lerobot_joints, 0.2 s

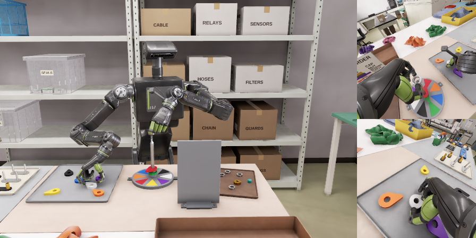R joints 19 49 -30 112 8 -103 122, 465 -396 15, 37 0 -93, 4 -100 1, 31, tips 16 15 107, 16 78 108, 6 43 74, -10 40 66, -21 39 60. L joints 77 14 -66 103 60 -76 65, 452 -115 226, -16 -34 -93, -91 42 0, 13, tips 17 -27 106, 18 -65 108, 6 -45 63, -10 -43 56, -22 -42 51. Torso joints 392. Base. Camera 1701 -311 642, -93 24 -26, 25 97 0
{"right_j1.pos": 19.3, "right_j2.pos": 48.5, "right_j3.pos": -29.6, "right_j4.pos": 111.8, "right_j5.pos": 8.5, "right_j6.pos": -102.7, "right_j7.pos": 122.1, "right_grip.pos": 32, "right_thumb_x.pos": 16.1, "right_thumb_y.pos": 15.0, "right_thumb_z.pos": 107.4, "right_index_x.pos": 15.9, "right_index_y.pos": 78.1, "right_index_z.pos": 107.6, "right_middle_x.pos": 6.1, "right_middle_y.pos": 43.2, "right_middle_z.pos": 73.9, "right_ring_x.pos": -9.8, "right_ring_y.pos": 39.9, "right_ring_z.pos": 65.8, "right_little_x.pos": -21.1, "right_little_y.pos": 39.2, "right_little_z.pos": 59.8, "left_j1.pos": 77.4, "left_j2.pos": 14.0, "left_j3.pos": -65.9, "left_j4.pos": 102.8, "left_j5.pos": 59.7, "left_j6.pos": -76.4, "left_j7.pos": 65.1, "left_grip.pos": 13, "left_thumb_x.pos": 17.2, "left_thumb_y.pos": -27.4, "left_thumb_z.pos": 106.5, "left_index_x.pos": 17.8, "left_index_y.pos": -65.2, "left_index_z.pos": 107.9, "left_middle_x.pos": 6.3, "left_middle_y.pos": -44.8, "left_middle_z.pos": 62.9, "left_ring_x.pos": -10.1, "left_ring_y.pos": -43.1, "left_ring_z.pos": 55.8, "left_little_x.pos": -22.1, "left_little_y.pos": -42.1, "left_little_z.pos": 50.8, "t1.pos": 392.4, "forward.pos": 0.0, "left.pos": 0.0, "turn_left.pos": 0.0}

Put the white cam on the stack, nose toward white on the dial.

{"right_j1.pos": 19.2, "right_j2.pos": 49.2, "right_j3.pos": -30.9, "right_j4.pos": 111.4, "right_j5.pos": 8.8, "right_j6.pos": -101.7, "right_j7.pos": 123.5, "right_grip.pos": 32, "right_thumb_x.pos": 15.6, "right_thumb_y.pos": 15.1, "right_thumb_z.pos": 107.8, "right_index_x.pos": 15.5, "right_index_y.pos": 78.1, "right_index_z.pos": 107.6, "right_middle_x.pos": 6.1, "right_middle_y.pos": 43.6, "right_middle_z.pos": 73.6, "right_ring_x.pos": -9.9, "right_ring_y.pos": 40.0, "right_ring_z.pos": 65.7, "right_little_x.pos": -21.3, "right_little_y.pos": 39.3, "right_little_z.pos": 59.7, "left_j1.pos": 76.6, "left_j2.pos": 14.3, "left_j3.pos": -66.4, "left_j4.pos": 103.2, "left_j5.pos": 58.8, "left_j6.pos": -75.9, "left_j7.pos": 65.1, "left_grip.pos": 0, "left_thumb_x.pos": 17.7, "left_thumb_y.pos": -34.5, "left_thumb_z.pos": 102.8, "left_index_x.pos": 18.6, "left_index_y.pos": -56.0, "left_index_z.pos": 104.0, "left_middle_x.pos": 6.3, "left_middle_y.pos": -44.3, "left_middle_z.pos": 63.6, "left_ring_x.pos": -10.2, "left_ring_y.pos": -43.3, "left_ring_z.pos": 55.7, "left_little_x.pos": -21.6, "left_little_y.pos": -41.7, "left_little_z.pos": 51.1, "t1.pos": 390.7, "forward.pos": 0.0, "left.pos": -0.1, "turn_left.pos": 0.0}
